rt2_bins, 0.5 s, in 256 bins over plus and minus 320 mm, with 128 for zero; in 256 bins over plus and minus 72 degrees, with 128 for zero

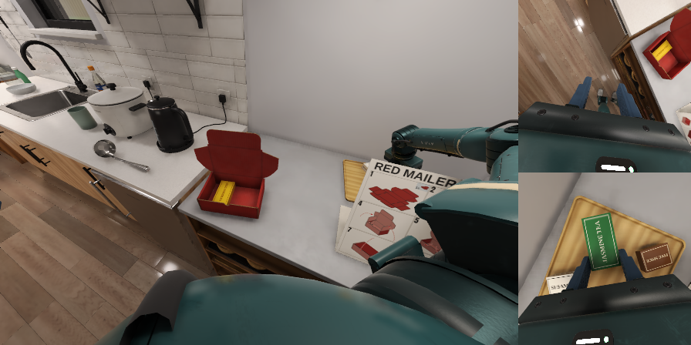R 330 -759 939, -13 -41 -90, -99 11 9, 50. L 343 243 1265, 35 -1 -94, 0 -100 1, 46. Base. Head -24 44. Camera 104 -33 1435, 66 -29 -69, -41 -91 0

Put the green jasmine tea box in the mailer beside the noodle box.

0 128 128 136 128 128 128 142 128 128 128 128 128 128 147 128 128 128 128 128
